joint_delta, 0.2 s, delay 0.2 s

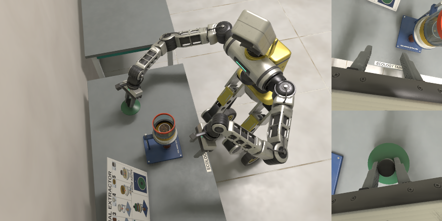R joints 74 35 -63 69 -116 79 18, 633 -246 108, 38 7 -92, 19 -98 0, 32. L joints 82 45 -51 99 -105 101 26, 524 216 270, 42 -15 -90, -34 -94 0, 64. Torso joints 321. Base. Camera 839 631 1482, -22 -46 -86, -86 52 -6

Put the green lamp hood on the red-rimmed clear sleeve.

R590464517519546599477490 L500500500500500500500500 B500500500
